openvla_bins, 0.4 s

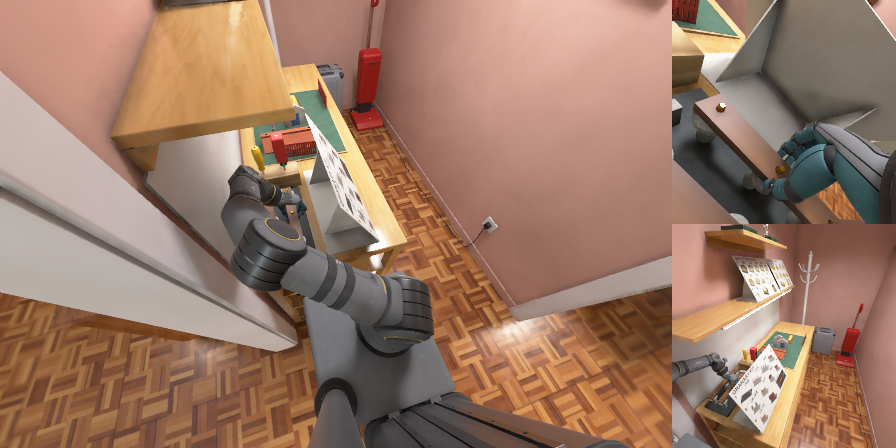R -146 -38 754, -7 55 83, 95 -21 22, 27, tips 13 19 105, 18 59 105, 3 59 105. Base. Head -15 58. Camera 715, 0 -53 -85

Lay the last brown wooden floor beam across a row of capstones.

128 128 128 128 128 128 120 127 110 131 129 141 130 128 137 129 128 128 128 128 128
